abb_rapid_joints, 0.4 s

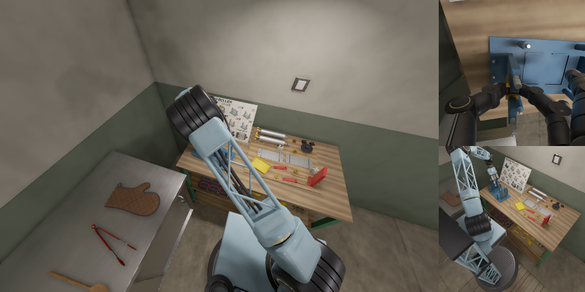R joints -62 55 -30 80 27 55 129, 630 549 1001, 0 -7 -100, -21 -97 7, 12, tips 0 -19 176, 30 95 177, 0 17 178, -30 95 177. Torso joints 631. Base. Head 17 52. Camera 13 249 1774, 59 17 -79, 29 -96 1
MoveAbsJ [-61.9,54.9,-30.0,79.6,27.0,55.0,128.7], vmax, fine, tool0;
g_MoveTo 12.2;
Set_thumb [0.0,-18.8,175.5];
Set_index [30.3,94.5,176.7];
Set_middle [0.0,16.7,177.6];
Set_ring [-30.3,94.5,176.7];
Set_torso [630.6];
Set_base [0.0,0.0,0.0];
Set_head [16.6,51.6];

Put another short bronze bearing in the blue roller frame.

MoveAbsJ [-61.2,57.9,-28.7,79.6,28.1,51.9,128.2], vmax, fine, tool0;
g_MoveTo 0.3;
Set_thumb [0.0,-10.0,172.4];
Set_middle [0.0,2.9,172.5];
Set_head [16.5,51.6];
